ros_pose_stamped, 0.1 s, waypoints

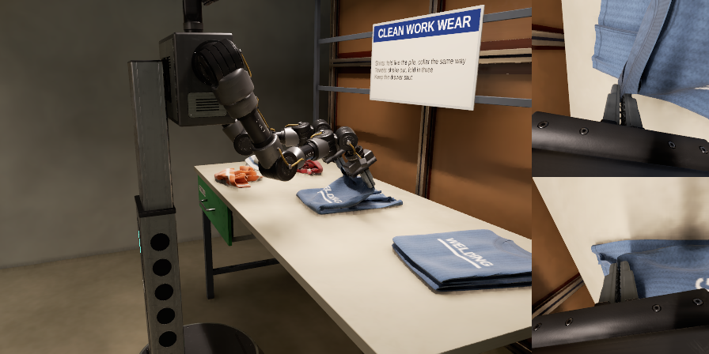R 658 -141 922, 52 -2 -85, -85 2 -52, 4. L 681 90 924, 52 -5 -85, -85 9 -52, 4. Base. Camera -238 -1445 1340, 33 91 -24, 94 -35 -1
right_pose: {position: {x: 0.6577, y: -0.1405, z: 0.9224}, orientation: {x: -0.672, y: 0.688, z: -0.196, w: 0.189}}
right_gripper: {position: 0.0036}
left_pose: {position: {x: 0.6813, y: 0.0902, z: 0.9238}, orientation: {x: -0.643, y: 0.717, z: -0.199, w: 0.181}}
left_gripper: {position: 0.0039}
base: {forward: 0.0000, left: 0.0000, turn_left: 0.000}

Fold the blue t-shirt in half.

right_pose: {position: {x: 0.6813, y: -0.1433, z: 0.9033}, orientation: {x: -0.681, y: 0.697, z: -0.160, w: 0.155}}
right_gripper: {position: 0.0000}
left_pose: {position: {x: 0.7049, y: 0.0881, z: 0.9053}, orientation: {x: -0.651, y: 0.725, z: -0.168, w: 0.148}}
left_gripper: {position: 0.0035}
base: {forward: -0.0006, left: 0.0000, turn_left: 0.000}
